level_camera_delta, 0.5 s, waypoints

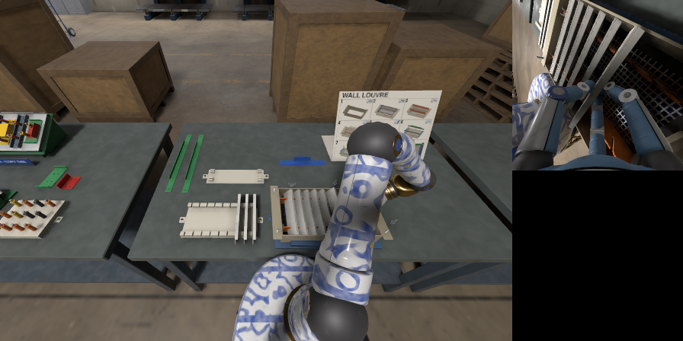R 309 625 364, -75 66 -1, 66 75 -1, 1, tips 0 -12 146, 4 3 147, -7 3 146. Base. Head 0 49. Camera 1546, 0 75 66, 100 0 0

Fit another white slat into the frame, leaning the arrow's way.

R490513500500500500501t500513493i483490489m516491490 B500500500
